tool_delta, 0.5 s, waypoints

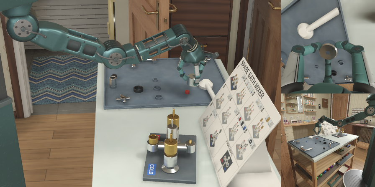R 210 863 1692, 6 99 11, -76 12 -64, 45, tips 0 -30 152, 28 16 152, -26 15 152. Base. Camera 956, 0 48 88, 100 1 0

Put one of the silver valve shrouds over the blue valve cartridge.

R653617435497497497485t500510497i488492495m513492495 B500500500
